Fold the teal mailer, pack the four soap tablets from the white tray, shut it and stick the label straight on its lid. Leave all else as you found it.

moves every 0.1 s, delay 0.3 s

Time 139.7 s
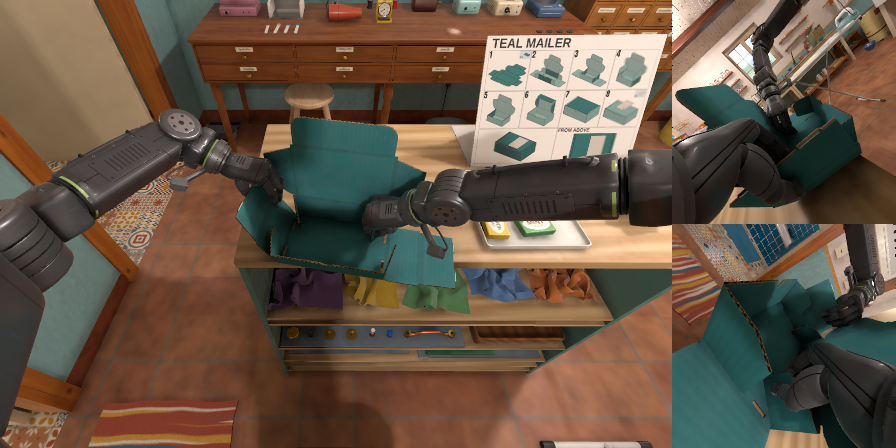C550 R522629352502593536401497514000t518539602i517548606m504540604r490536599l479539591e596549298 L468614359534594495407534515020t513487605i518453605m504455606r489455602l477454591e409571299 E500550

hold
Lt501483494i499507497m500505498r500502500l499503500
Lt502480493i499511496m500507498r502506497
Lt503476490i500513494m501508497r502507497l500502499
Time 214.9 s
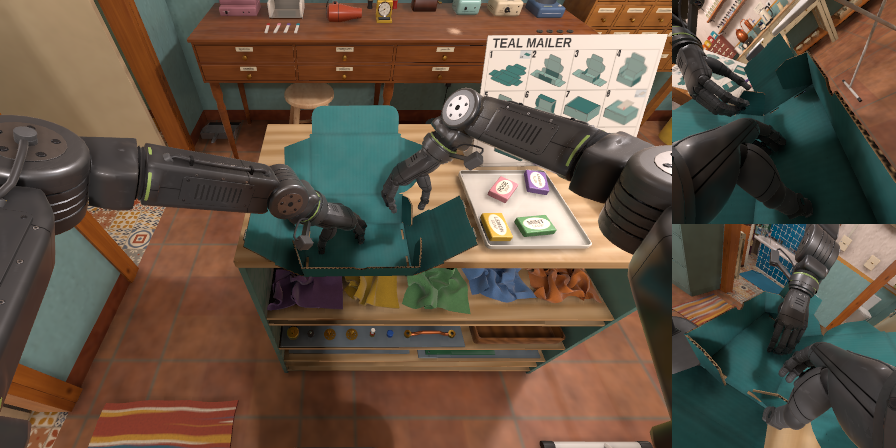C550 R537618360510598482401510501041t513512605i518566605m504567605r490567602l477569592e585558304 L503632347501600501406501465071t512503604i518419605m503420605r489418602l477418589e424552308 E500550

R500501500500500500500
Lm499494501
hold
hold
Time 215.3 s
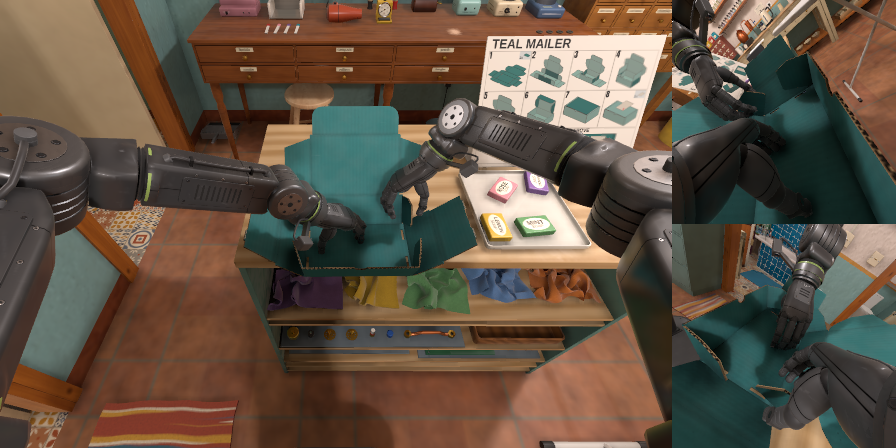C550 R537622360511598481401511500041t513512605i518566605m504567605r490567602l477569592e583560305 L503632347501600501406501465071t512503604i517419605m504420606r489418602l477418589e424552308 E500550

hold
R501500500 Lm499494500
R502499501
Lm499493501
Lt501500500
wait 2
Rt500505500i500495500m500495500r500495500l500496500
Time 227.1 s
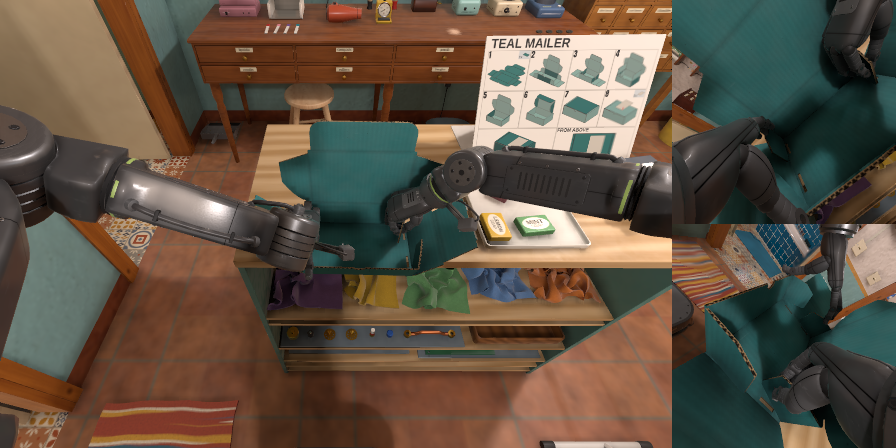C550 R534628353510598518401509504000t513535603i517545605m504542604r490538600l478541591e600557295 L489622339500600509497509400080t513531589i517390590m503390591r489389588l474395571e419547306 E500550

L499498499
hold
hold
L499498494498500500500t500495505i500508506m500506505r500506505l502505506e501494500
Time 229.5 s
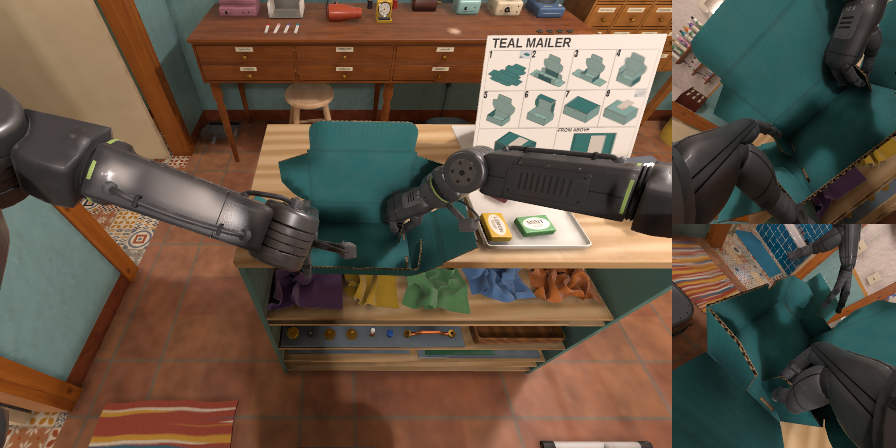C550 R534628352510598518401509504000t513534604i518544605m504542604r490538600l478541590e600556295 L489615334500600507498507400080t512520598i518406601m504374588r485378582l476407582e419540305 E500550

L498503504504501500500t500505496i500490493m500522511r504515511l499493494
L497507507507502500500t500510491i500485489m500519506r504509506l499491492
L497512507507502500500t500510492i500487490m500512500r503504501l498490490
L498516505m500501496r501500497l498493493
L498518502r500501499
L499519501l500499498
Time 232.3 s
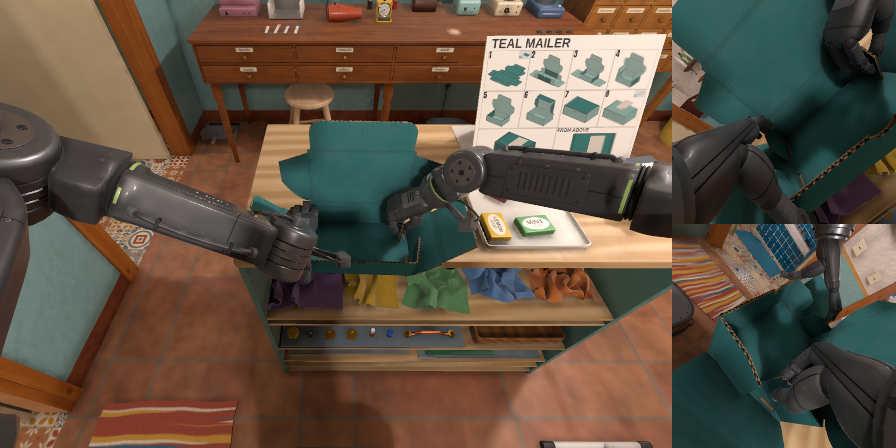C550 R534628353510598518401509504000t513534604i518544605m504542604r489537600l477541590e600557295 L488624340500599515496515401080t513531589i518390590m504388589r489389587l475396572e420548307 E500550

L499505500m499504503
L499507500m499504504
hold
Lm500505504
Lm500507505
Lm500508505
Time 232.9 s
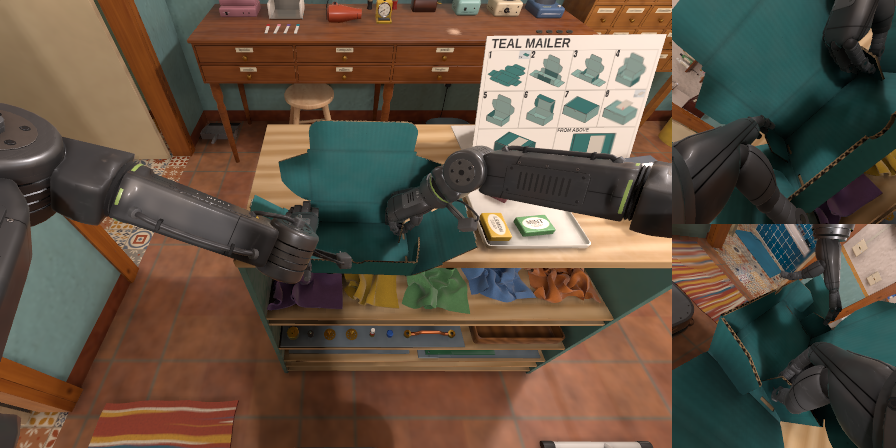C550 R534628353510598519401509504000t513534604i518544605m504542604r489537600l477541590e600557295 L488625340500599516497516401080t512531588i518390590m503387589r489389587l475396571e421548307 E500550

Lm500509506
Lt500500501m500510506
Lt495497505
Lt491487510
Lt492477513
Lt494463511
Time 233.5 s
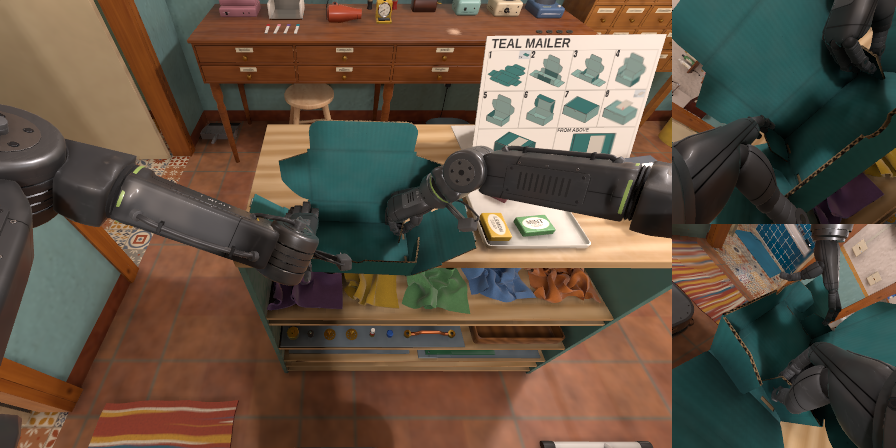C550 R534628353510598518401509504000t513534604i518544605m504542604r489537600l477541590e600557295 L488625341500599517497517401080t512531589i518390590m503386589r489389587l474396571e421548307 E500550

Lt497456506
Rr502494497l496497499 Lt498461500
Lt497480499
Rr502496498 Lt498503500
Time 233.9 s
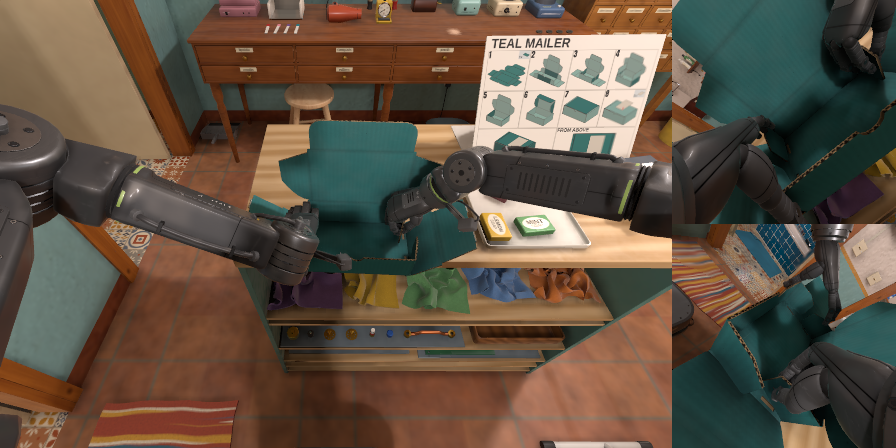C550 R534628353510598519401509504000t513534604i518544605m504542604r489537600l477541590e600557295 L488625341500599517497516401080t503509602i518390590m503386589r489389587l474395571e421548307 E500550

Rr502498499 Lt498512499
Lt486520493
Rr502494497 Lt486518491
Lt491509495
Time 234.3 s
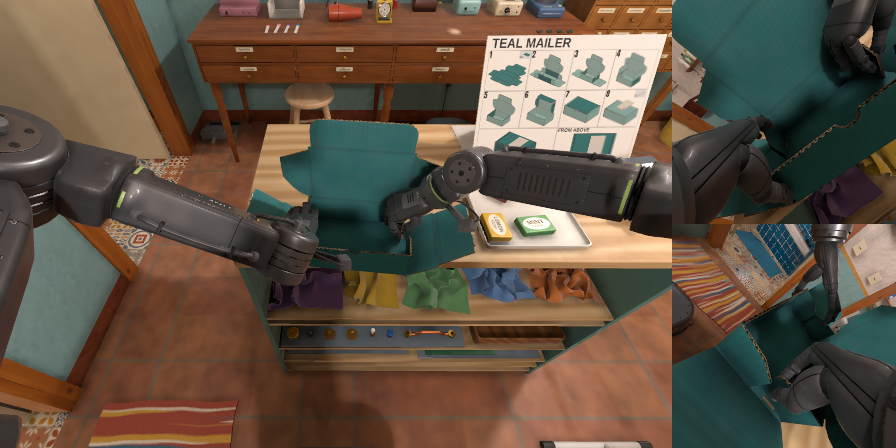C550 R534628352510598518401509504000t514534604i518544605m504542604r489537600l477541590e600557295 L488626340500599516497516401080t497487604i518390590m503385588r489389587l474395570e421549307 E500550

Lt498502499
hold
hold
R499504499 L499497498t515508502i500509507m501511508r500508507l502507507
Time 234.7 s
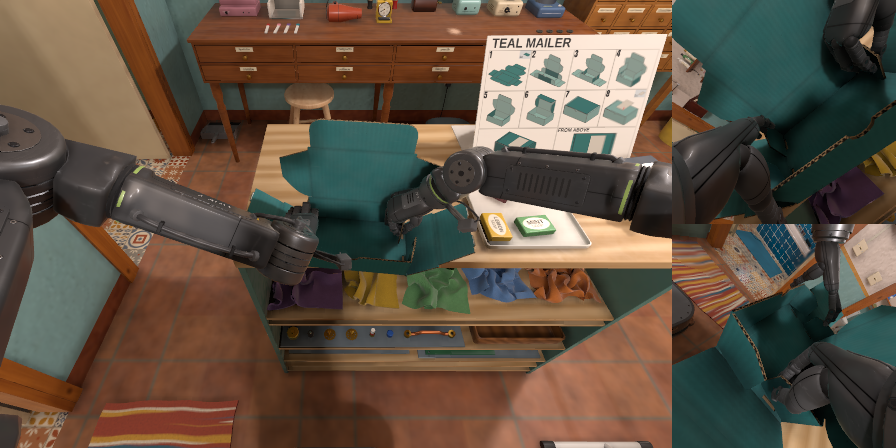C550 R534628352510598518401509504000t514534604i518544605m504542604r490537601l477541590e600557295 L488625341500599516497516401080t484506597i518390590m503385589r489389587l474395570e421548307 E500550

L499491497t531523494i500504503r500504504l501502503
L499490497t528526488i500498498m501508504r500498498l499497496
Lt514516490m500501499l499496495
Lt502505495m500496496r500497497l499496496
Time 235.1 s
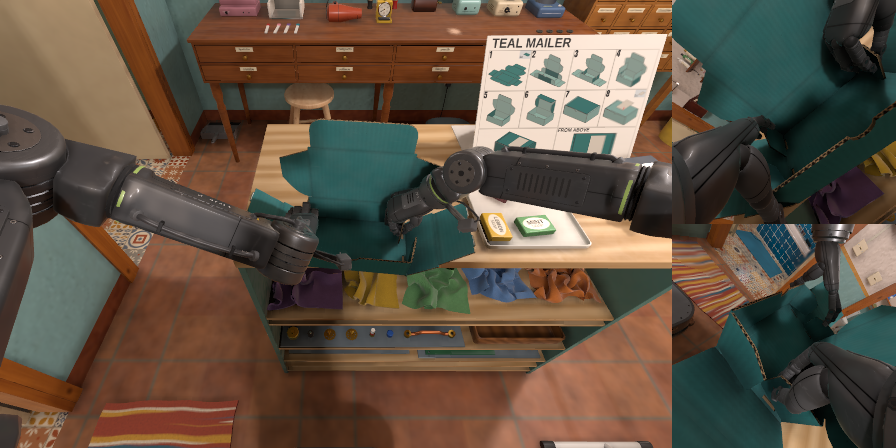C550 R534628352510598518401509504000t514534604i518544605m504542604r490537601l477541590e600557295 L488625340500599516497516401080t488508598i518392592m503385589r489390589l475397573e421548307 E500550

Lm500496497
hold
Rm500498499r502495497l497498500
L499500500500501500500
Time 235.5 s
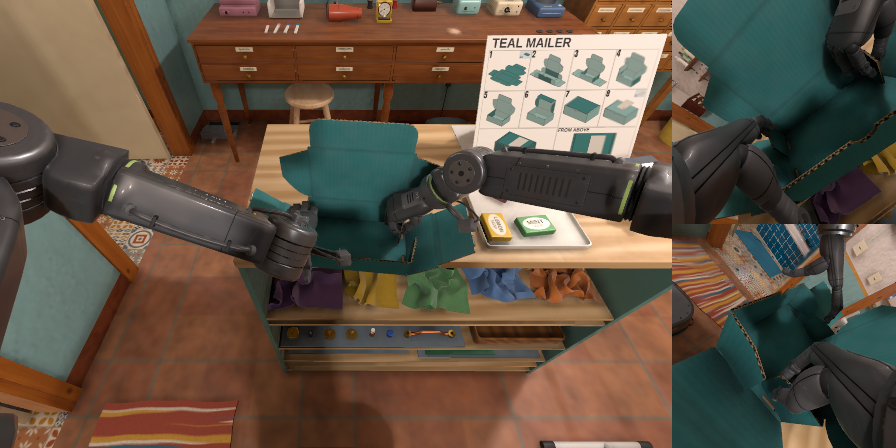C550 R534628352510598519401509504000t514534604i518544605m504542604r490537601l477541590e600557295 L488623340500599514497514401080t514532589i518391590m503392593r489389588l475397572e420547306 E500550

Rr502494496l497497500 L497499505500504500500
L495499510500508500500e491495496
Rr499496497l498497499 L495499510e493494497
Rr498498497l498497499 L496499507500505499500
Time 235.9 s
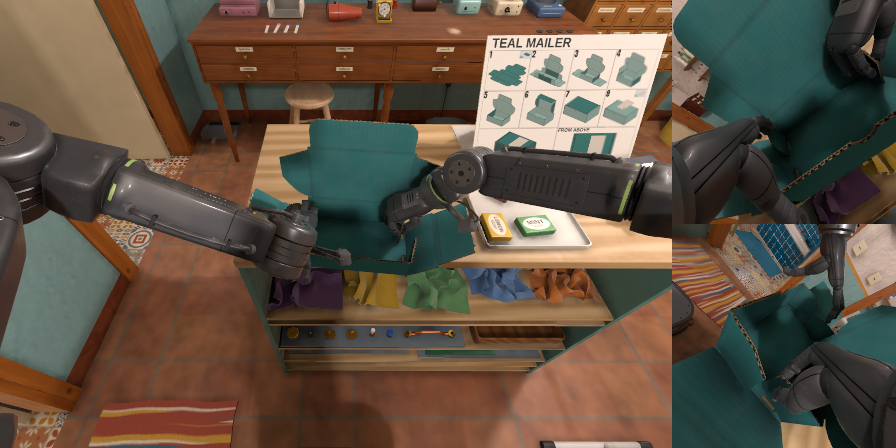C550 R534628352510598518401509504000t514534604i518544605m504542604r491537601l477541590e600557295 L488623340500599514497514401080t513531589i518390590m503390591r489389588l474395570e420547306 E500550

hold
Rr500496497
hold
hold
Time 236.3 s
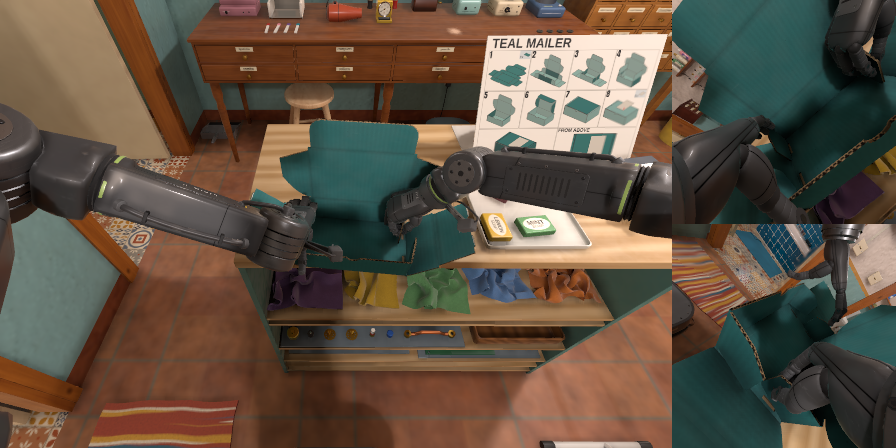C550 R534628352510598518401509504000t514534604i518544605m504542604r491537600l478539590e600557295 L487623342501599514490514401080t513531589i518390590m503390591r489389588l474395570e418545305 E500550

L499501502499500500500
L499502504
L499505505
L499508503499500500500
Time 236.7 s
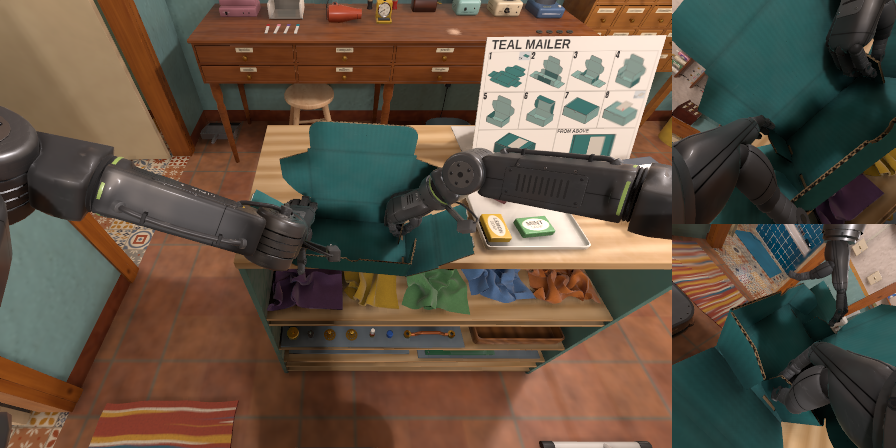C550 R534629352510598518401509504000t514534604i518544605m504542604r489537599l478539590e600557295 L486623343502599514489514402080t513531589i518390590m503390591r489389588l474395570e417546305 E500550

L499509501
L499510500
Rt499537475i497471481m500497499r502495498l500501501
R499504499 L499508501
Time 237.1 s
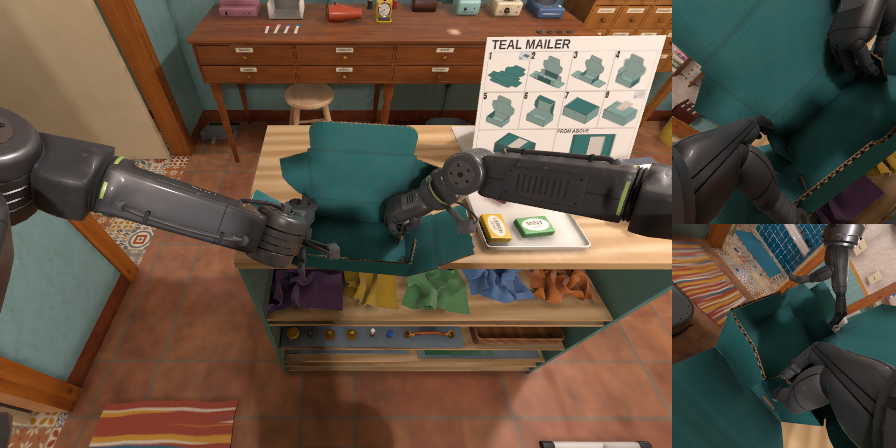C550 R534629352510598518401509504000t514534604i518544605m504542604r489537599l478539590e600557295 L486624344502599513489513401080t513531589i518390590m503390591r489389588l474395570e417546305 E500550

Lm500503503
Lt500500501m500504504
Lm500506505
hold
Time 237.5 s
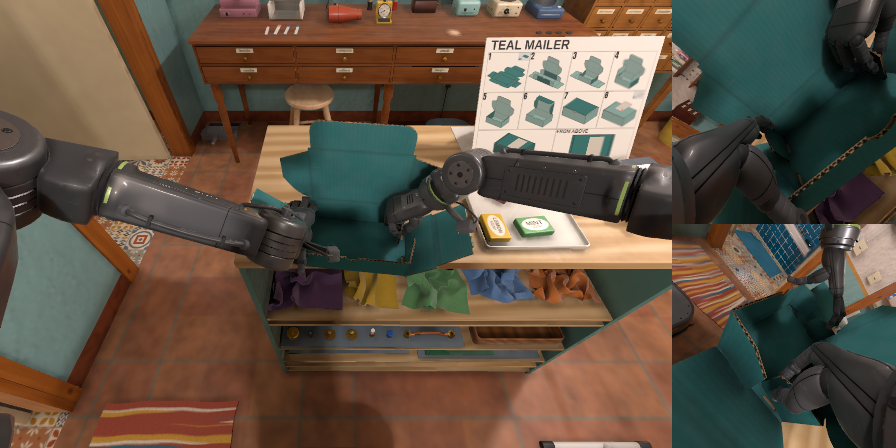C550 R534629353510598518401509504000t513534604i518544605m503542605r490537600l477540591e599557296 L486626344502599514489514402080t513531588i518390590m503386588r489389588l474395570e417548306 E500550

Lt500499500m500507506
R499502499 Lt499500500m500508506
R499501499 Lt501500500
Lm501509507
Rm501496498 Lt501500500m501510507
R499501499499500500500 Lt501500500
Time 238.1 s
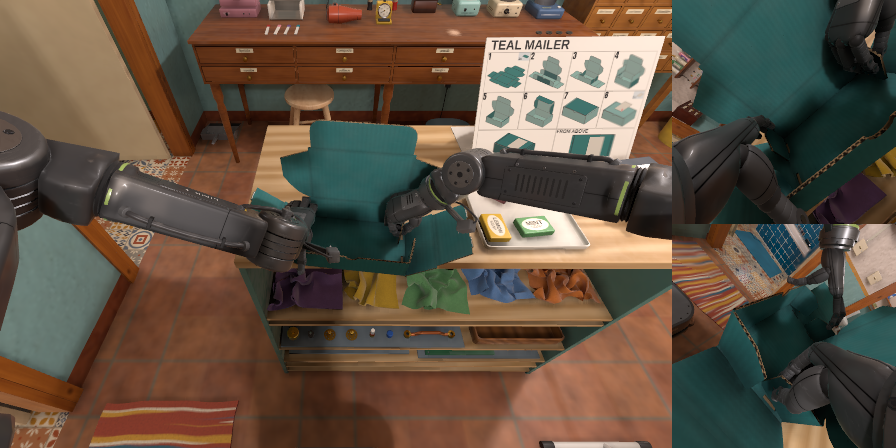C550 R534629353510598518401509504000t513534604i518544605m503542605r490537600l477540591e599557296 L486626345502599515489515402080t512531589i518390590m503386588r489389588l474395570e418548306 E500550

Lm501511507
Lt501500499
Lt501500499m501512507
Rt500530483i498477487m500497499r501496498
Rt499511496i499492497m500499500r500499499 Lm501513507
Rt500499500i500501500m500501500r500501500l500501500
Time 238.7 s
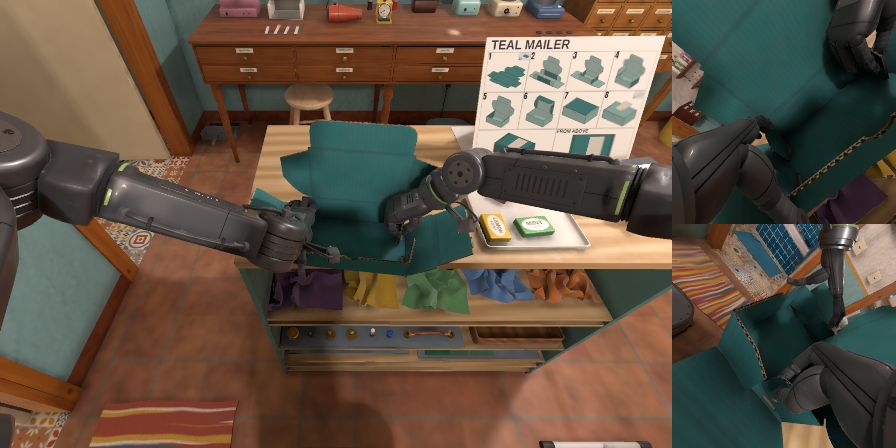C550 R534629353510598518401509505000t513534604i518544605m504542605r490537600l477540591e599557295 L486626345502599515489515402080t512531589i518390590m503387589r489389588l474395570e417548306 E500550

Ri500501500m500501500l500502500
Rt500499500i501502500m500502500r500502500l500503500 Lm501514508
Rt500499500i500502500m500503500r500503500l500503500 Lt500499501
Rt500495500i500505500m500507500r499508501l499507500
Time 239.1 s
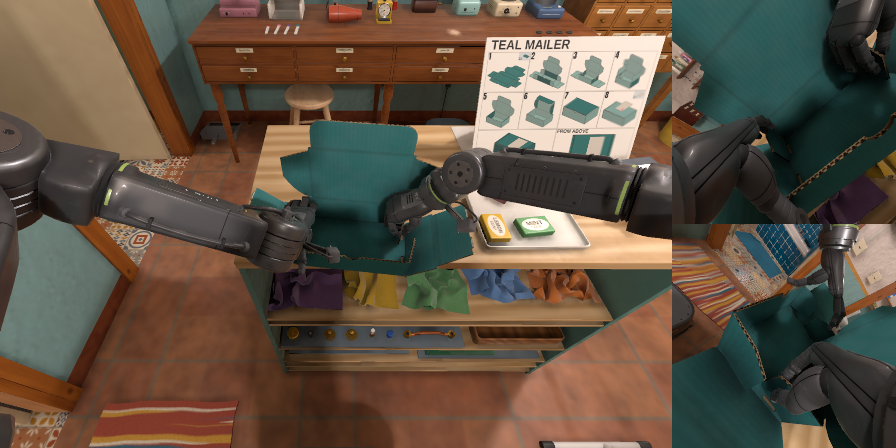C550 R534629352510598517401509504000t514532604i517546606m505543605r490538600l478541591e599557295 L486626345502599516490516402080t513531588i518390590m503387589r489389588l474395570e418548306 E500550

Rt499488499i500511499m500512500r499515501l499514501 Lm500515508
Rt499485500i500515500m499515500r500517502l499519501
R500500500t499487500i500513500m499514500r500518501l500516501
Rr501512501l500511500 Lm500516508
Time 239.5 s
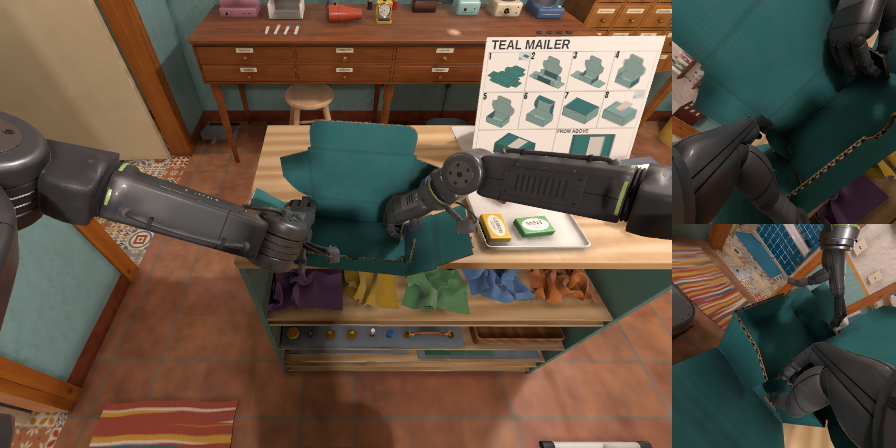C550 R534629352510598517401509504008t514528604i517550605m505548605r489544600l477547591e599557295 L486626345502599516490516402080t513531588i518390590m504387590r489389588l474395570e418548306 E500550

hold
Rm500502500 Lt500499501
Lm501517508
hold
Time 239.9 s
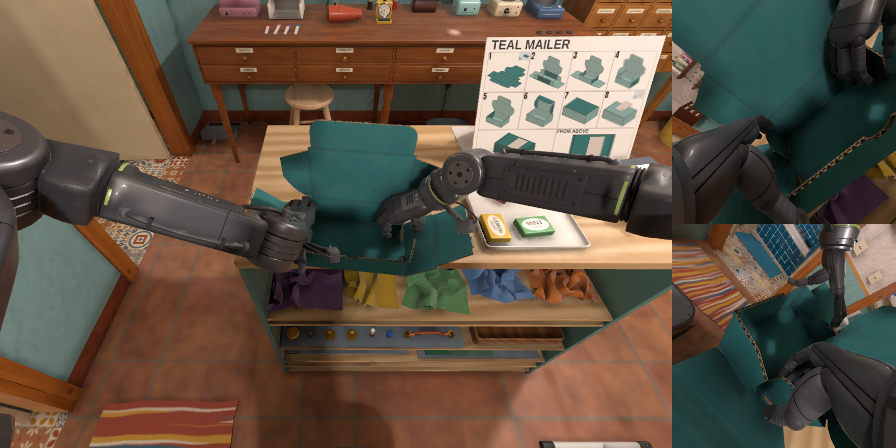C550 R534629352510598517401509504037t512514604i517564605m504564605r489564602l477566592e599557295 L486626345502599516489516402080t513531588i518390590m503388590r489389588l474395570e418548306 E500550

hold
Lm501518508
hold
Lm501518509
R499500499
hold
Lt499500501m500519509
R499500500
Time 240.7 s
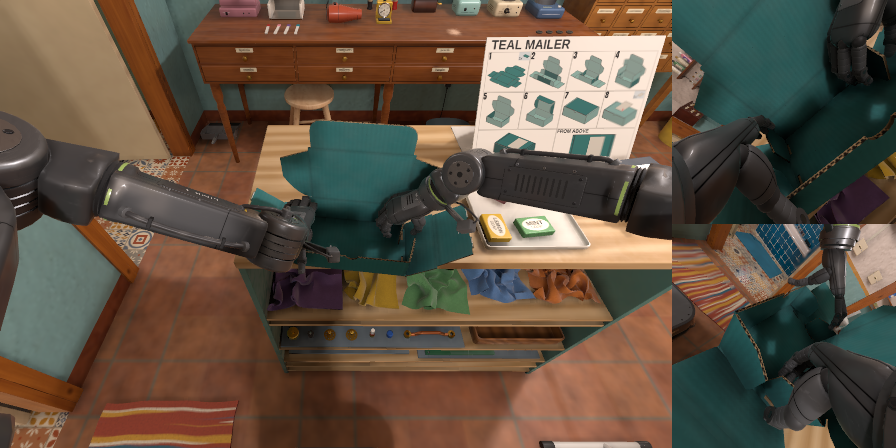C550 R534629352510598517401509504039t512513604i517565605m504565605r490565602l477567592e599557295 L486625345502599516489516402080t513531589i518390590m503388590r489389588l474395570e418548306 E500550

hold
Lt499499500
Lt501500500
R501495499499502497500 Lm501519508
R503487498497506493500 Lt501500500
R509484496496508492500
R517486496 Lm501520509
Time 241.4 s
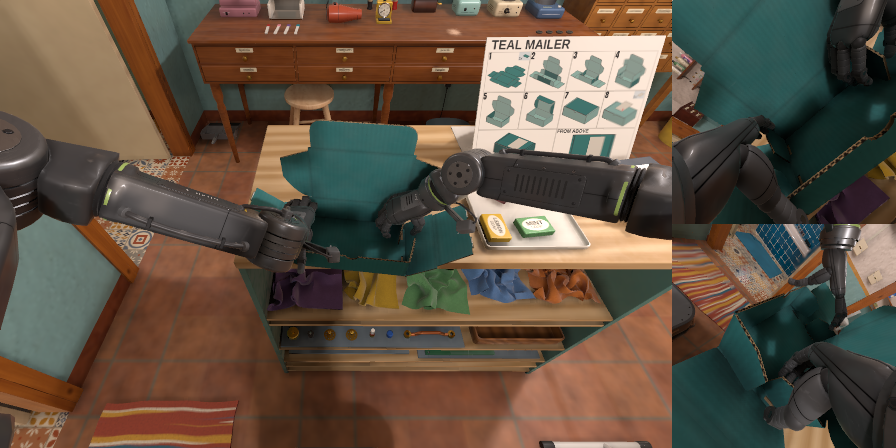C550 R534629352510598517401509504039t512513604i517565605m504565605r490565602l477567592e599557295 L486625345502599516489516402080t512531589i518390590m503388590r489389588l474395570e418548306 E500550

R520492496498504496500
Lt500500499m500520508
R507497497499500500500
R499494496500500502500
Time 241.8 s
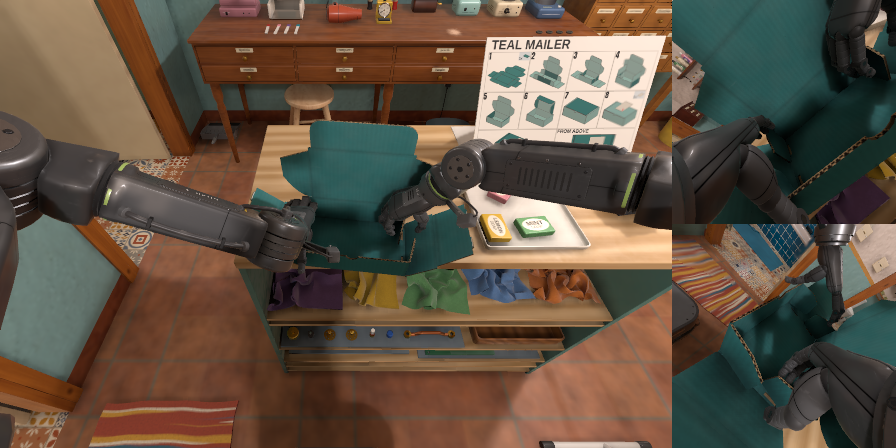C550 R537626351517598513402516510039t512513604i517565605m504565605r490565602l477567592e600553295 L486625345502599516489516402080t513531589i518390590m504389590r489389588l474395570e418548306 E500550

R495481495499500507500
R494462493497502512500i500498500
R504454494493502515500
R522461496490502514500 Lm500520509
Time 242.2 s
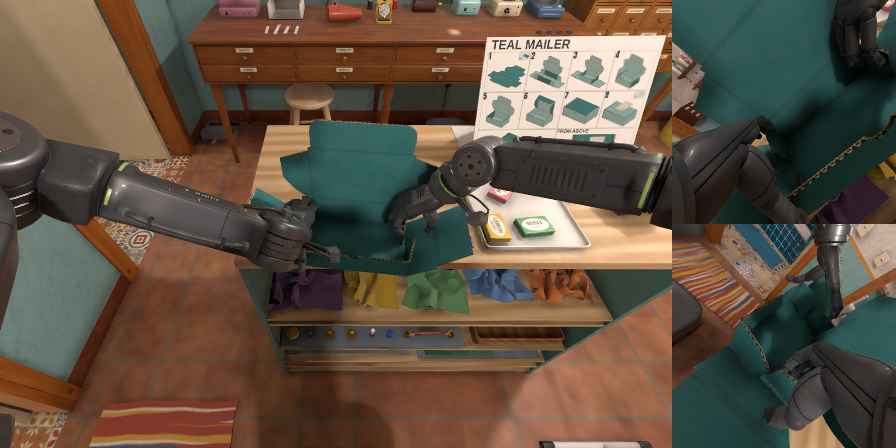C550 R540624350518598512402517511040t512513604i517567605m504566605r490565602l477567592e602553293 L486625345502599516489516402080t513531588i518390590m503389590r489389588l474395570e418548306 E500550

R532476503489501511500
R529489513 Lt500499501
R518496517
R507499514 Lm501521508
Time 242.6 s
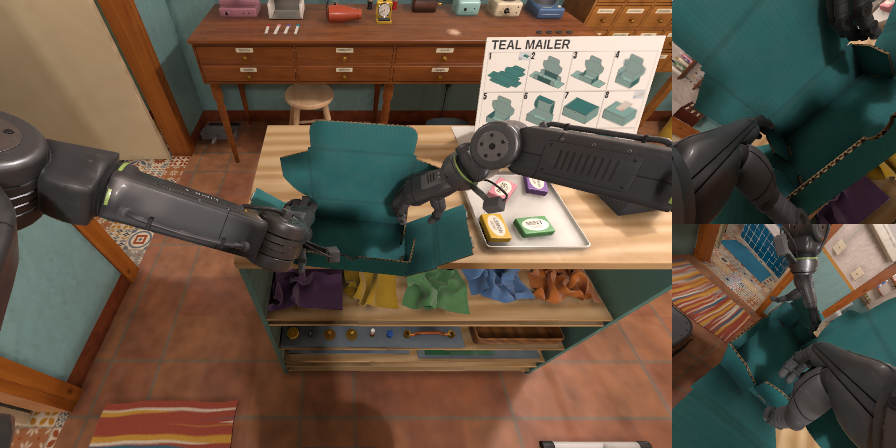C550 R540613348506600507401505512039t512513604i517565605m504566605r490565602l477567592e607552289 L486625345502599516489516402080t513531588i518390590m503389590r489389588l474395570e418548306 E500550

R506497502500500502500e501499500
R510494487500500505500e514499485
R512492480501500507500l500500499e520499478 Lt499500501
R510493483
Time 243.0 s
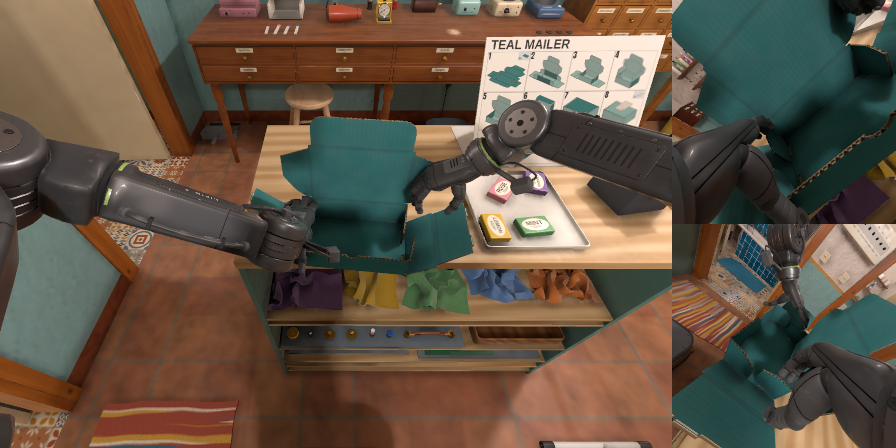C550 R547610352500600500401500512039t512513604i517565605m504566605r490565602l477567592e607554289 L486625345502599516489516402080t513531589i518390590m503389591r489389588l474395570e417548306 E500550

hold
hold
Lt499500500
Rl500500501
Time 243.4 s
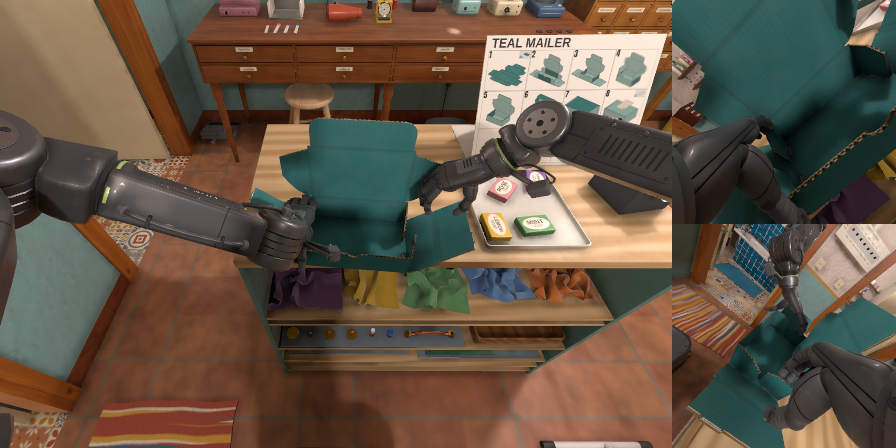C550 R550608349495600501401495512039t512513604i517565605m504566605r490565602l477567592e611552284 L486624345502599516489516402080t513531589i518390590m503389591r489389588l474395570e417547306 E500550

Lt498500500m501520509
R509498498500500505500t500505500i500495500m500495500r500495500l500494500
R526496496501500513500l500496500 Lt499500499
R544494494502501521500m500496500l500496500
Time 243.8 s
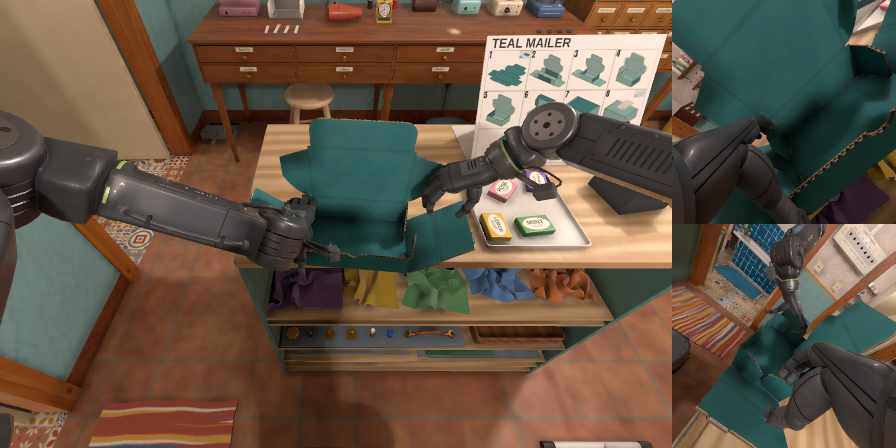C550 R551608347493600501401493512039t512513604i517565605m504566605r490565602l477568591e612552283 L486625345502599516489516402080t512531590i518390590m503389591r489389588l474395570e417547306 E500550

R555493492503501526500t500505500i500497500m500499500
R558502492504501530500t502519496i500490498m500496499 Lt501499500
R555518494505501534500t500501500i500499500m500499500 Lt501499500
R542535496505501534500t500495501i500503500e496544493
